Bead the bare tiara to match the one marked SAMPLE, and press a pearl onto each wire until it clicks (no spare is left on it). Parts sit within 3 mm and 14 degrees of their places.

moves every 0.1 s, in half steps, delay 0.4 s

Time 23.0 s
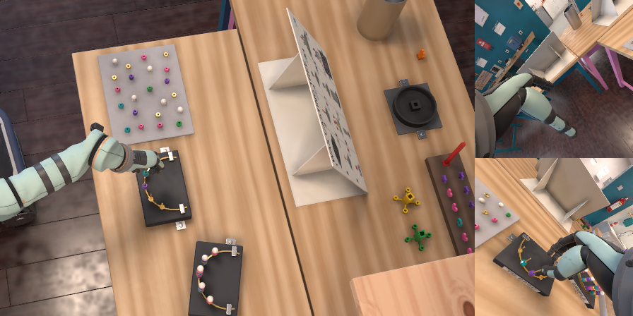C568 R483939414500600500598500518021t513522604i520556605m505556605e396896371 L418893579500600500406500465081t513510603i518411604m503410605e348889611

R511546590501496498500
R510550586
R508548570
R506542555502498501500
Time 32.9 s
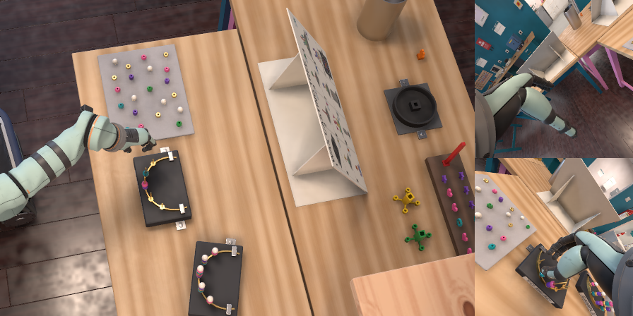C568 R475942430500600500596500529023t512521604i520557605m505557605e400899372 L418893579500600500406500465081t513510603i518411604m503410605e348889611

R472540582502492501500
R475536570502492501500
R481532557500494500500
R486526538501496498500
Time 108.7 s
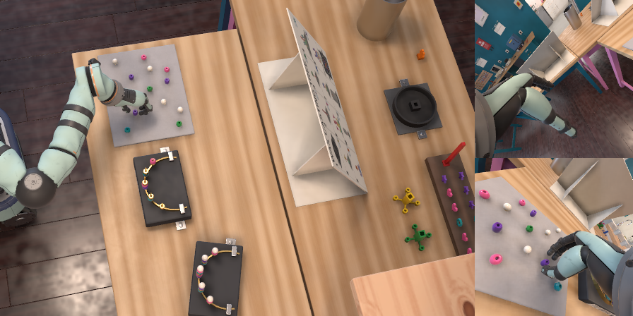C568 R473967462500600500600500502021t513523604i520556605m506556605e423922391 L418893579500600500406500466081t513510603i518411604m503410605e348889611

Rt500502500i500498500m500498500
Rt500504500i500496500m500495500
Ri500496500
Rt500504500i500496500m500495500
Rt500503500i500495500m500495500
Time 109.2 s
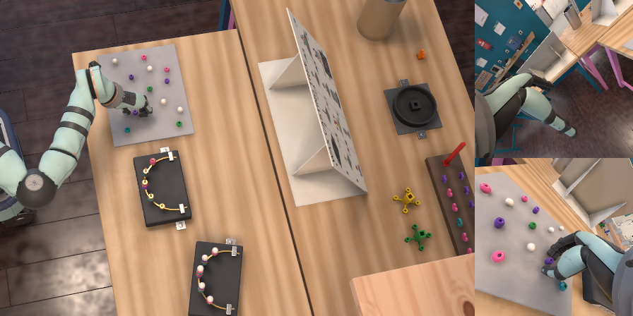C568 R473968462500600500600500502020t513523604i520556605m506556605e422923391 L418893579500600500406500466081t513510603i518411604m503410605e348889611

Rt500503500m500495500
Rt500503500i500495500m500495500
Rt500499500i500495500m500495500
Rt500502499i499499499m500499499
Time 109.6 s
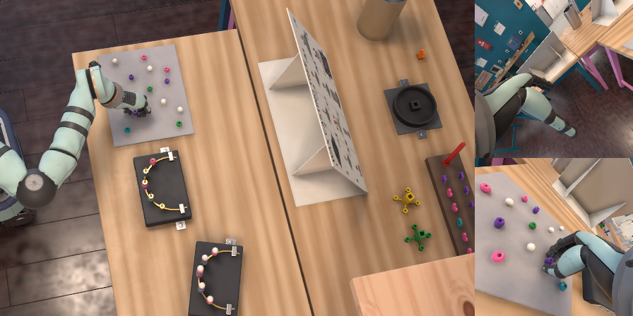C568 R473968462500600500600500502010t513527604i520551605m506550605e422923391 L418893579500600500406500466081t513510603i518411604m503410605e348889611

Rt501507498i499498499m499498498
Rt501512496i499498498m499497497
Rt501512497i499497499
Rt501510497i499495498m500496498
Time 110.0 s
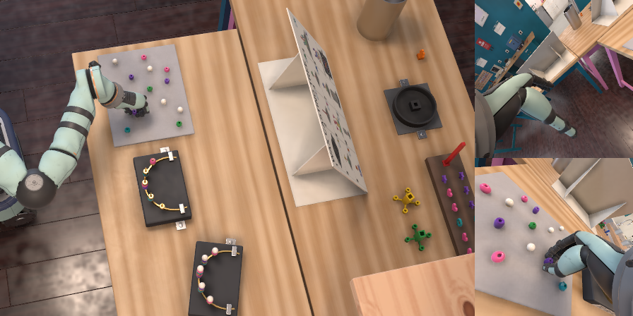C568 R473968462500600500600500502007t513526605i521547606m506546606e422923391 L418893579500600500406500466081t513510603i518411604m503410605e348889611

hold
hold
R499484498
R500468492
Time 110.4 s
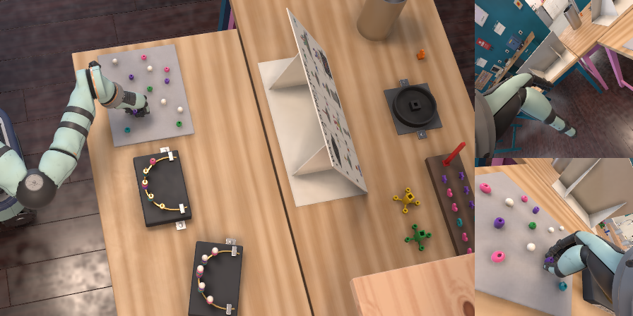C568 R473968462500600500600500502005t513530604i520548605m505546605e422923391 L418893579500600500406500466081t513510603i518411604m503410605e348889611

R503454472
R508446448
R511444428
R514442417
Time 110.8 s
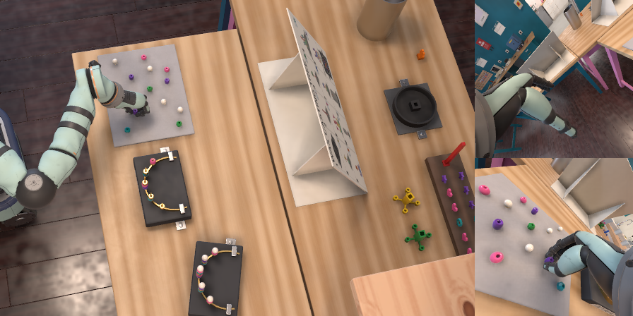C568 R474965461500600500600500502005t513530604i520548605m505546605e422921390 L418893579500600500406500466081t513510603i518411604m503410605e348889611

R516446411
R516450409
R516456409
R516464411
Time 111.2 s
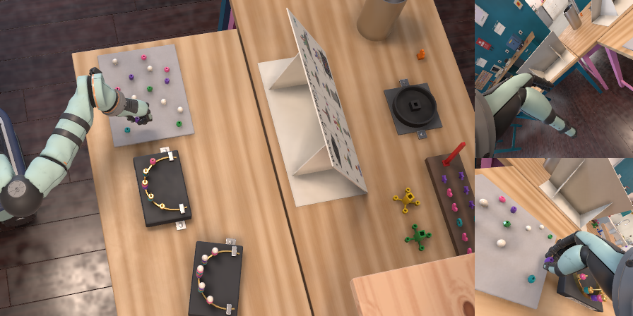C568 R476954446500600500600500502004t513530604i520548605m505546605e414912381 L418893579500600500406500466081t513510603i518411604m503410605e348889611

R513482421
R511500437
R506512462
R500516484
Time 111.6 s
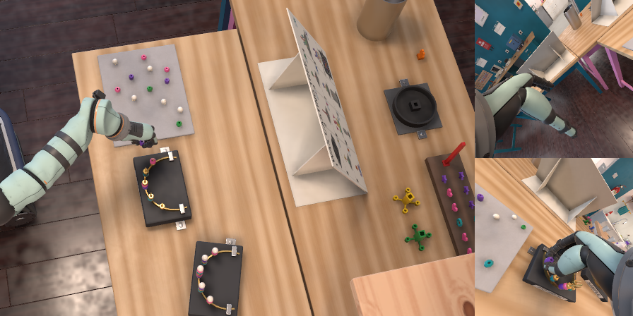C568 R480944426500600500600500503004t513530604i520548605m505546605e403902373 L418893579500600500406500466081t513510603i518411604m503410605e348889611

Rt500508497m500496499
R498500501
hold
hold
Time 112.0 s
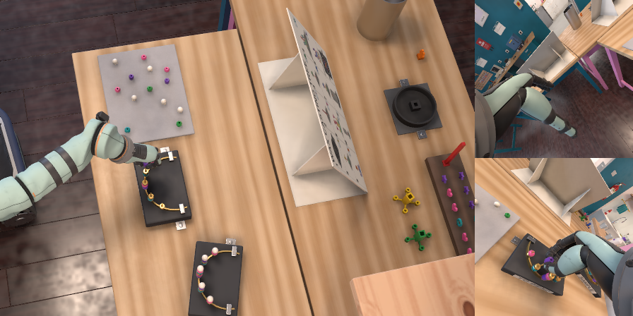C568 R482947417500600500600500503004t513530604i520548605m505546605e398899372 L418893579500600500406500466081t513510603i518411604m503410605e348889611

hold
hold
hold
R498496501
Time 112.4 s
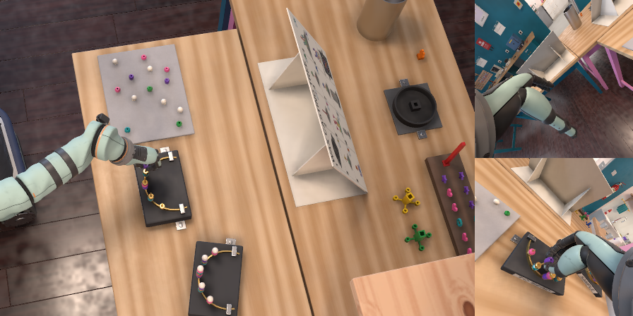C568 R482947417500600500600500502005t513530604i520548605m506546605e399899372 L418893579500600500406500466081t513510603i518411604m503410605e348889611

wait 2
R496498499
R496500499
R496504499
R496506499
R498510499
R498514499
R498516501
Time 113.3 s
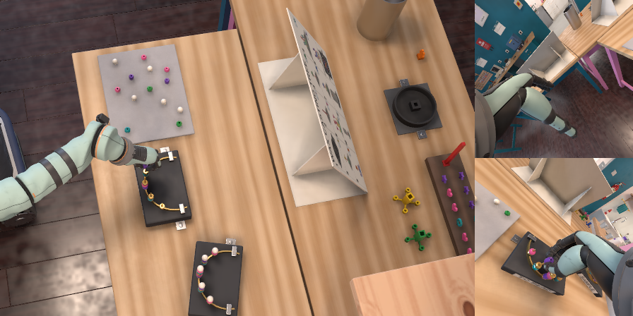C568 R482948417500600500600500502005t513530604i520548605m506546605e398899372 L418893579500600500406500466081t513510603i518411604m503410605e348889611

R496514501t500506498i499496498m499497498
R496510501t500502500i500499500m500499500
Rt500499500i500501500m500501500
Rt500499500i500501500
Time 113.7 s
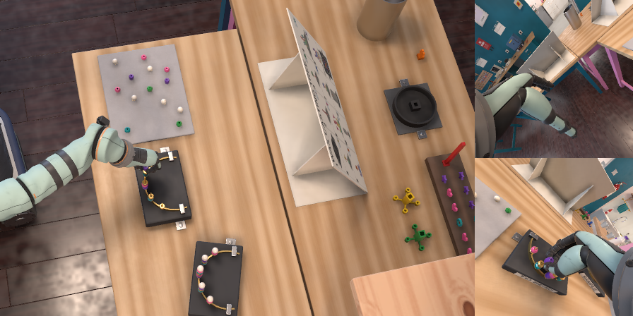C568 R482951417500600500600500502005t513530604i520548605m506546605e399900372 L418893579500600500406500466081t513510603i518411604m503410605e348889611

Rt500498500i500502500m500502500
Rt500498500i500503500m500503500
Rt500494500i500507500m500508500
Rm500510499
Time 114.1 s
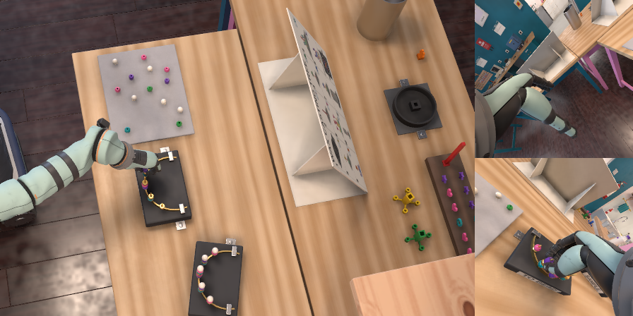C568 R482954417500600500600500502007t512529604i521549605m506548606e399900371 L418893579500600500406500466081t513510603i518411604m503410605e348889611

Ri499505500m500507499
R498498499m500503500
R498496499
R498484499
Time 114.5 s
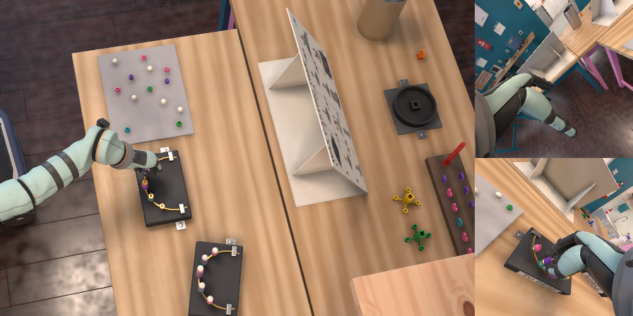C568 R482954417500600500600500502015t512525604i521554605m506553606e399900371 L418893579500600500406500466081t513510603i518411604m503410605e348889611

R498470501t500499501
R494458507
R490450516500498500500
R482466537500494500500
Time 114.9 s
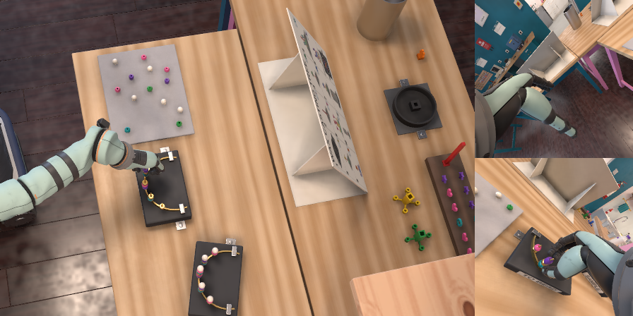C568 R482953417500600500600500502022t512522604i520557605m506558605e399900371 L418893579500600500406500466081t513510603i518411604m503410605e348889611

R474490559500490500500
R470512575500486500500
R468528580500484500500
R467538578500486500500
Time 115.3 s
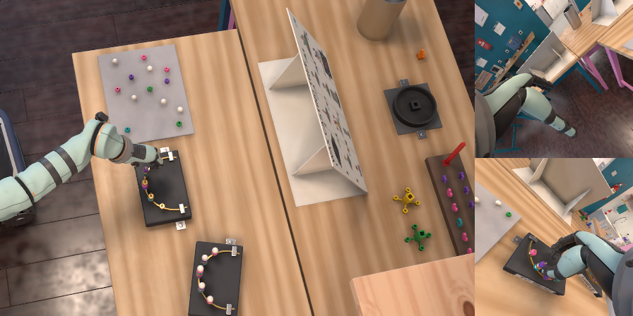C568 R481945419500600500600500504023t512521605i520557605m506557605e399899372 L418893579500600500406500466081t513510603i518411604m503410605e348889611

R468544574500488500500
R473542561502488501500
R477536546502490501500e524526517
R483530531
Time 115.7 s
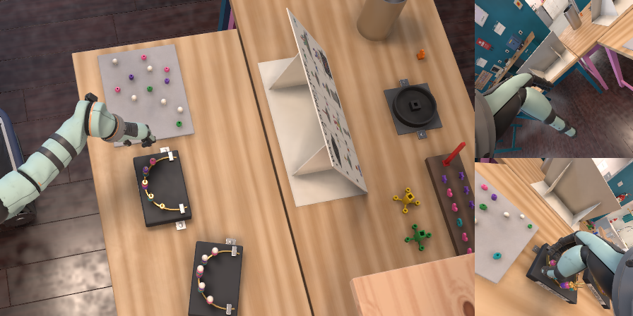C568 R475949436500600500599500514023t512522605i520557605m506557605e405905374 L418893579500600500406500466081t513510603i518411604m503410605e348889611

R491520516
R494508507
hold
hold
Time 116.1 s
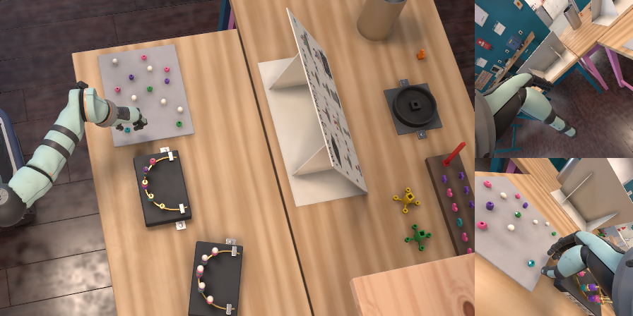C568 R469959448500600500598500521023t512522605i520557605m506557605e410911378 L418893579500600500406500466081t513510603i518411604m503410605e348889611

hold
R498510499
R498522499
R498524499
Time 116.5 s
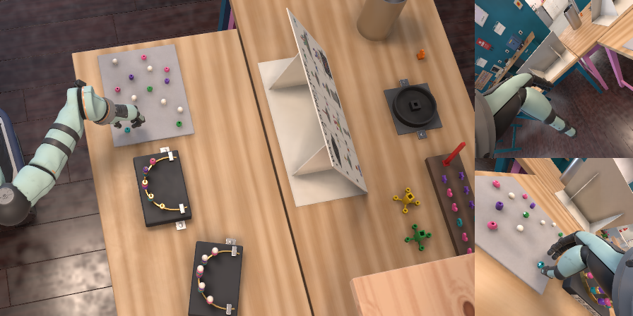C568 R469961450500600500598500522023t512522605i520557605m506557605e411912378 L418893579500600500406500466081t513510603i518411604m503410605e348889611

R498524499
R498518499
R498510499
hold
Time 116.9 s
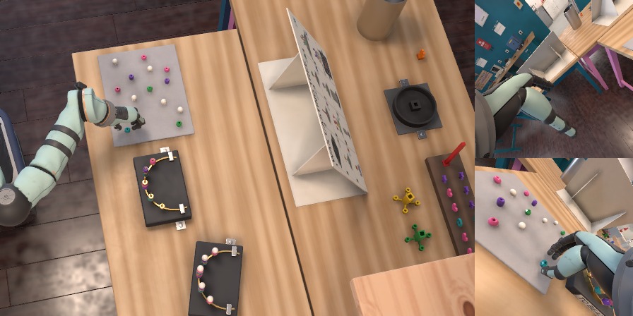C568 R469965450499600500598500522023t512522605i520557605m506557605e411914378 L418893579500600500406500466081t513510603i518411604m503410605e348889611

R498498499
Rt500504500i500498500m500497500
Rt500506500i500495500m500495500
Rt500506500m500495500
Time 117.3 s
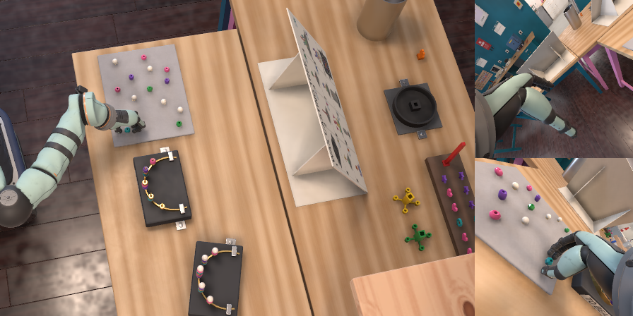C568 R469969450500600500598500522023t512522605i520557605m506557605e411916378 L418893579500600500406500466081t513510603i518411604m503410605e348889611

Rt500506500i500495500m500495500
Rt500506500i500495500m500495500
Rt500506500i500495500m500495500
Rt500501499i500495500m500500499
Rt501506498i500499499m500498498
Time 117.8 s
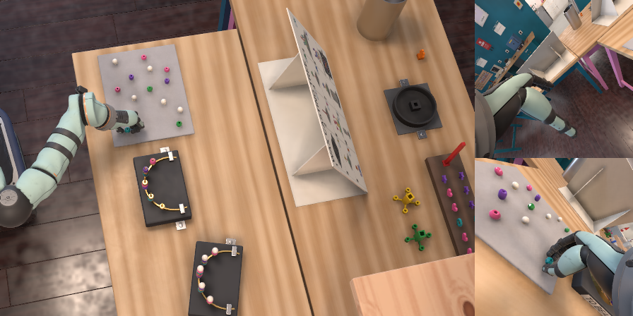C568 R469968450500600500598500522013t512527605i520552605m506552605e411916378 L418893579500600500406500466081t513510603i518411604m503410605e348889611

Rt501510497i499498499m499496498
Rt502513496i499497498m499494498
Rt501510497i499497499m500495499
Ri499496498
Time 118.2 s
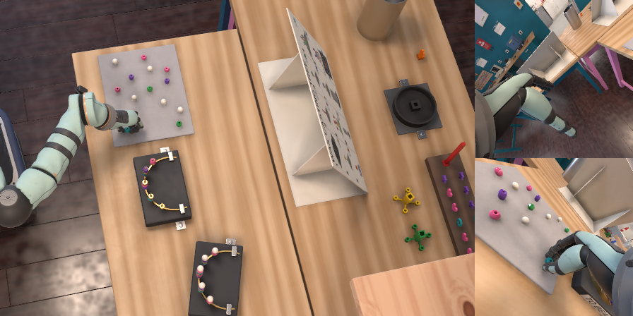C568 R469968450500600500598500522010t512528605i520549606m506551605e411916378 L418893579500600500406500466081t513510603i518411604m503410605e348889611

Ri499495498
hold
Rm499495498
R498494499
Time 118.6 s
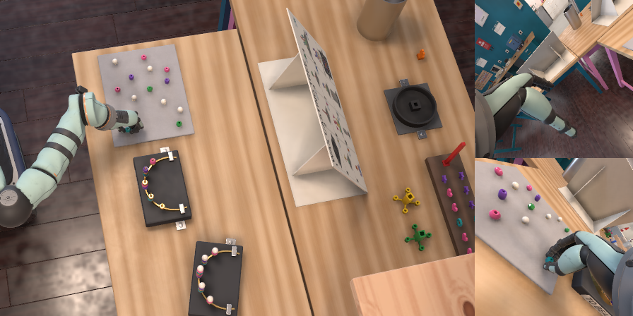C568 R469968450500600500598500522008t513530605i520551605m506551606e411916378 L418893579500600500406500466081t513510603i518411604m503410605e348889611

R498482499t501509497
R499466496
R504448476t501510497
R512434456m500495498
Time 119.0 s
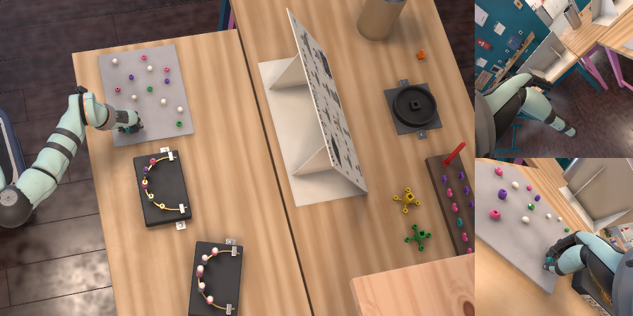C568 R469968450500600500598500522008t512530605i520550605m505551606e411916378 L418893579500600500406500466081t513510603i518411604m503410605e348889611

R518428439i499495499
R522430425
R524434419t501511496i499494498m500494497
R524440417
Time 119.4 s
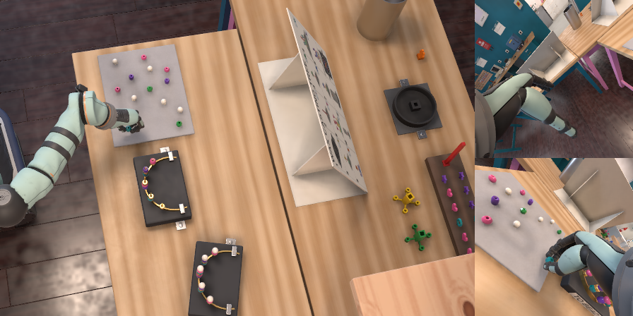C568 R471958445500600500598500522007t512531605i520550605m505550606e408909376 L418893579500600500406500466081t513510603i518411604m503410605e348889611

R525446416
R525456416
R520474425
R517494438
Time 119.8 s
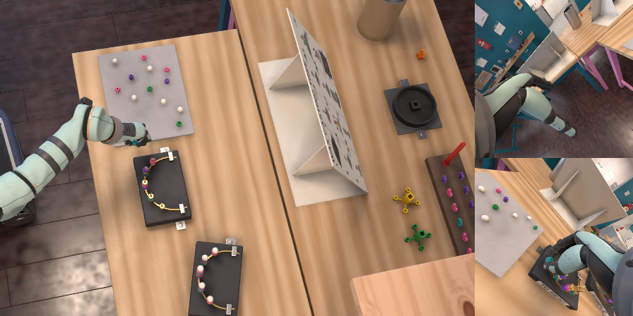C568 R476944427500600501598500522007t512531604i520550605m505550605e398898372 L418893579500600500406500466081t513510603i518411604m503410605e348889611

R510508461
R502514484
R497510497
hold
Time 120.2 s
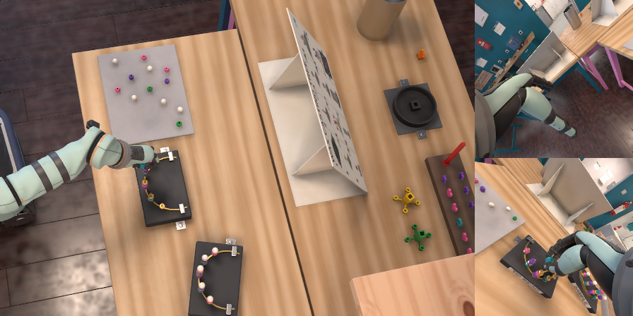C568 R481939411499600501598500522007t512530604i520550605m505550605e393893371 L418893579500600500406500466081t513510603i518411604m503410605e348889611

hold
hold
R498498501
R496502501
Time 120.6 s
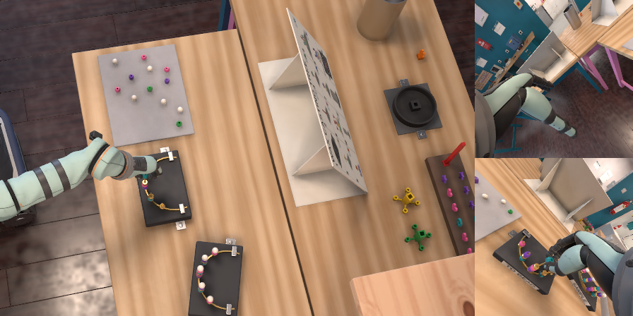C568 R482941408500600500598500522007t512530604i520550605m505550605e393893370 L418893579500600500406500466081t513510603i518411604m503410605e348889611

R496504499
R498506499
R498510501
R496514501
R496520499
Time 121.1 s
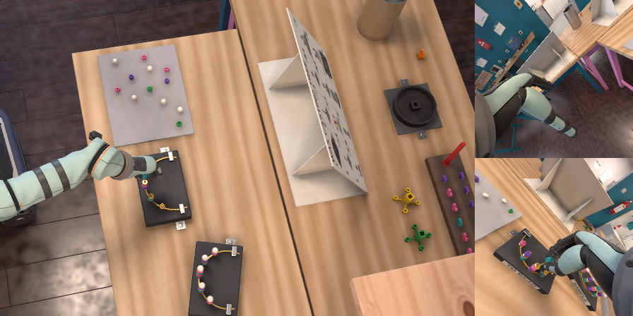C568 R482942408500600500598500522007t512530604i520550605m505550605e393893370 L418893579500600500406500466081t513510603i518411604m503410605e348889611

R498524499
R498520501
R498512501t501508498i499495499m500496499
R498504501t500503499i500498499m500499499
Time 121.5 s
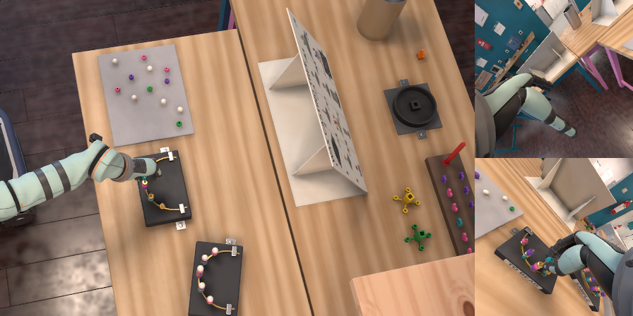C568 R482946408500600500598500522007t512530604i520550605m505550605e393894370 L418893579500600500406500466081t513510603i518411604m503410605e348889611

R498500501t500499500i500501500m500501500
Rt500499500i500502500m500501500
Rt500499500i500503500m500502500
R496496499t500498500i500503500m500502500
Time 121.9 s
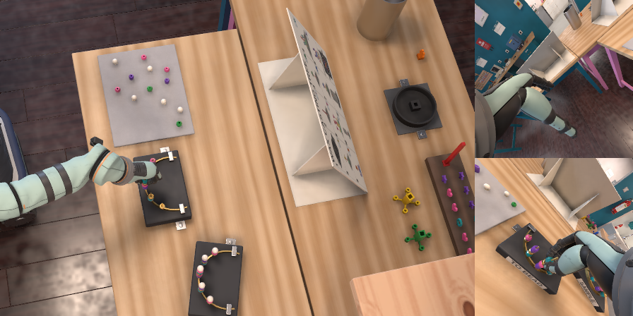C568 R482950408500600500598500522008t512530605i520550605m505550605e394895370 L418893579500600500406500466081t513510603i518411604m503410605e348889611

Rt501493500i500506500m500506500
Ri500504500m500505500
Rt501495500m500503500
R498494501
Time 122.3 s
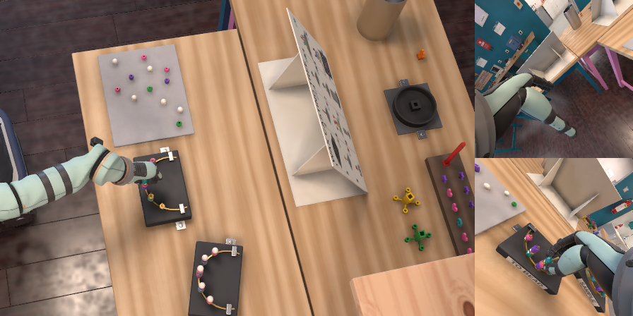C568 R482950408500600500598500522012t512528605i521553605m505552605e393895370 L418893579500600500406500466081t513510603i518411604m503410605e348889611

R498484501
R498470501
R498452501
R494444507
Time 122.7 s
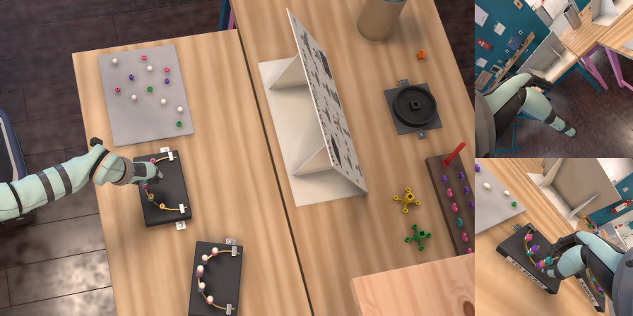C568 R482950408500600500598500522022t513522605i521557605m505557605e393895370 L418893579500600500406500466081t513510603i518411604m503410605e348889611

R487456532
R480474559
R474492580
R471506594
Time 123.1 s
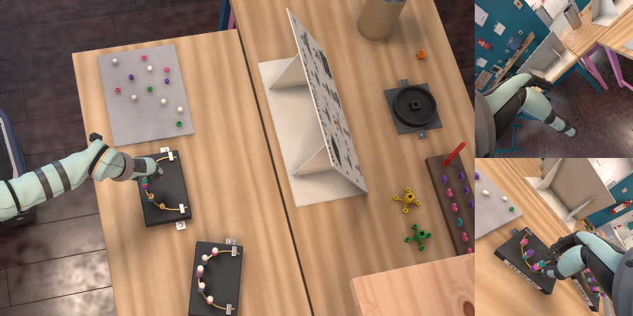C568 R482941409500600500598500522022t513522605i521557605m505557605e393893370 L418893579500600500406500466081t513510603i518411604m503410605e348889611

R470516597
R470522597
R468526595e556540530
R468528595
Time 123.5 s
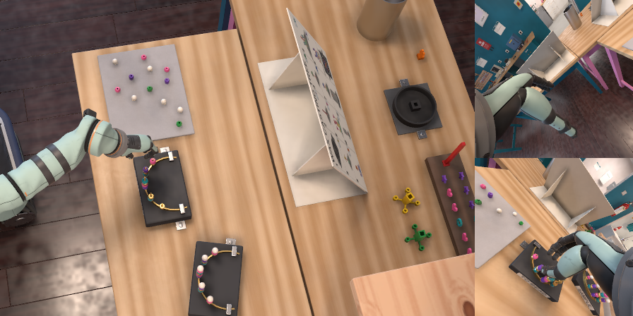C568 R477940426500600500598500521022t513522605i521557605m505557605e398897372 L418893579500600500406500465081t513510603i518411604m503410605e348889611

R471530594
R471534594
R471536594
R470536589
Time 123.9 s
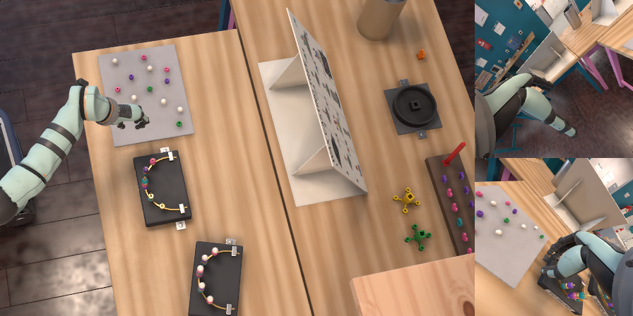C568 R470946447500600500598500521022t513522605i521557605m505557605e409906378 L418893579500600500406500466081t513510603i518411604m503410605e348889611

R474534576
R480530561
R485524541
R489518524
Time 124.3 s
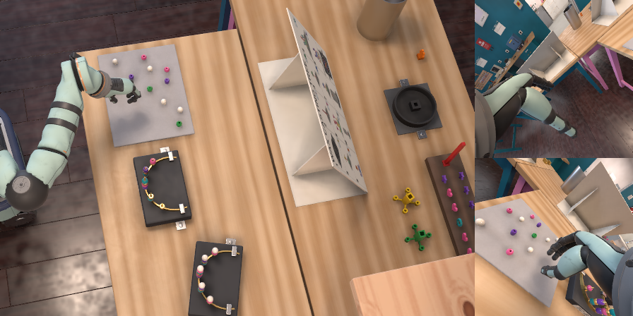C568 R464954468500600500598500521022t513522605i521557605m505557605e422916390 L418893579500600500406500465081t513510603i518411604m503410605e348889611

R494510509
hold
R498496499
hold
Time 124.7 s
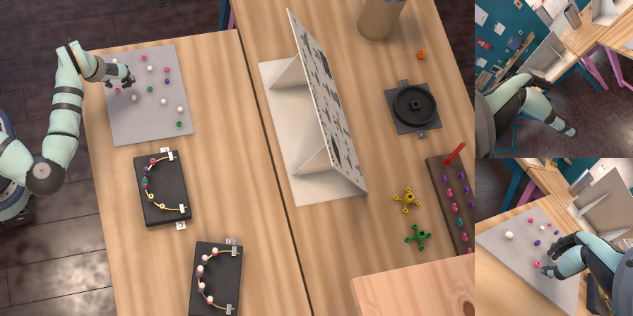C568 R461961478500600500598500522022t513522605i521557605m505557605e427921398 L418893579500600500406500466081t513510603i518411604m503410605e348889611

hold
hold
R499498498
R499498496
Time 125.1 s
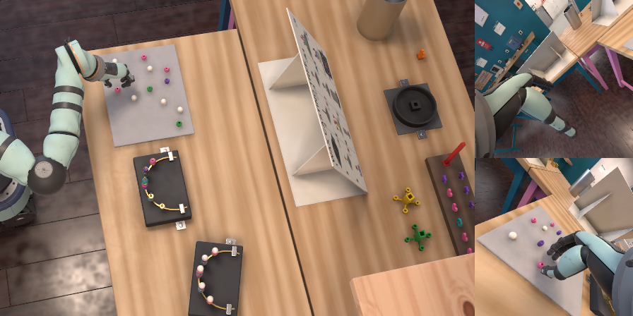C568 R461961479500600500598500522022t513522605i521557605m505557605e427922399 L418893579500600500406500465081t513510603i518411604m503410605e348889611

hold
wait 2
R498508501
R498520501
R498524499
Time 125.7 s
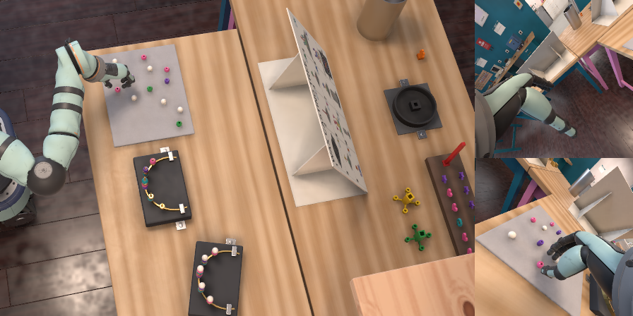C568 R461961478500600500598500522022t513522605i521557605m505557605e427922398 L418893579500600500406500466081t513510603i518411604m503410605e348889611

R498524499
R498518499
R498510499
R496504499
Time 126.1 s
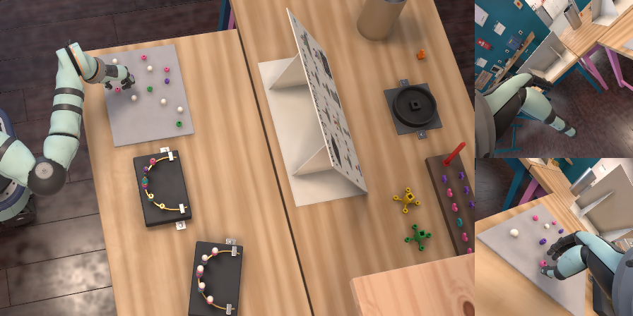C568 R461965478500600500598500522022t513522605i521557605m505557605e427924399 L418893579500600500406500466081t513510603i518411604m503410605e348889611

hold
R498498499
Rt500504500i499498500m500497500
Rt500507500i499496500m500495500
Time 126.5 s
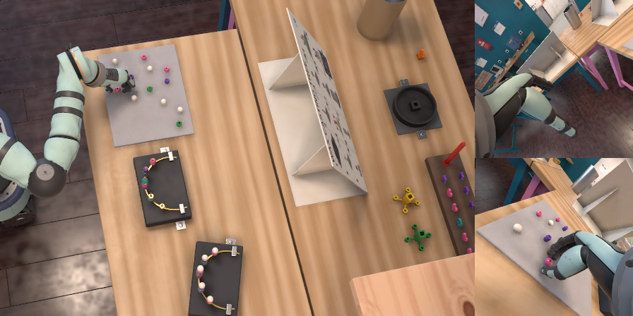C568 R461969478500600500598500522022t513522605i521557605m505557605e427926398 L418893579500600500406500466081t513510603i518411604m503410605e348889611

hold
Rt500507500i500496500m500495500
Rt500506500i500496500m500495500
Rt500506499i500496500m500495500
Rt500502499i500496500m500500499
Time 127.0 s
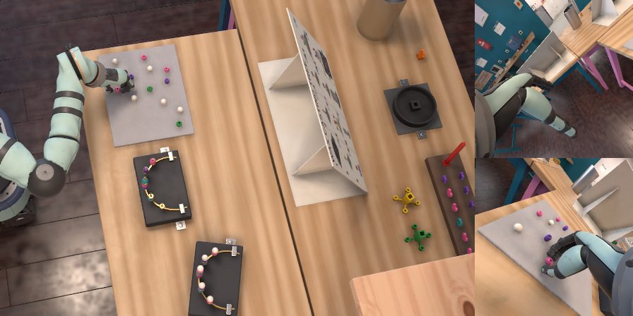C568 R461969478500600500598500522015t513526605i520554605m505553605e427926398 L418893579500600500406500466081t513510603i518411604m503410605e348889611

Rt500505499i500499500m500498499
Rt500509497i500498499m500496498
Rt501514496i499497498m500494498
Ri499496498
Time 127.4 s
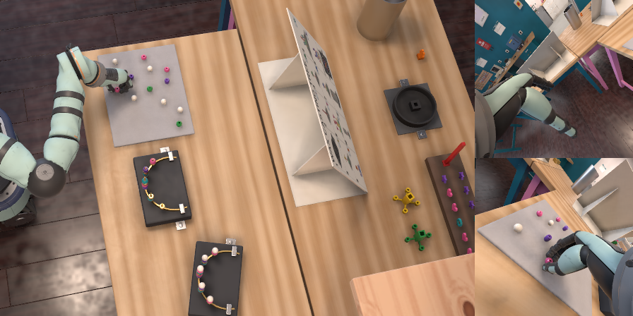C568 R461968478500600500598500522009t513528605i520550606m505550606e427926399 L418893579500600500406500466081t513510603i518411604m503410605e348889611

hold
Rt501511497
Ri499495499
hold
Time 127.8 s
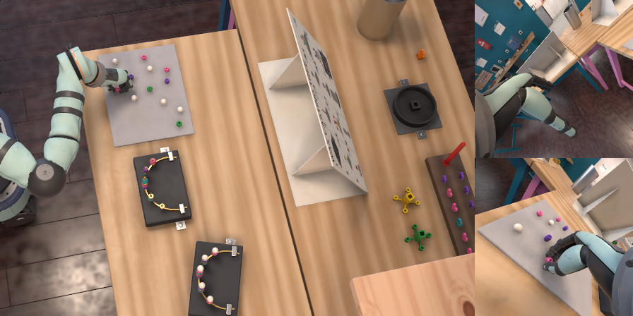C568 R461969478500600500598500522007t513530605i520551605m505549605e427926398 L418893579500600500406500466081t513510603i518411604m503410605e348889611

R498496499
R499482498
R500466494
R505450472
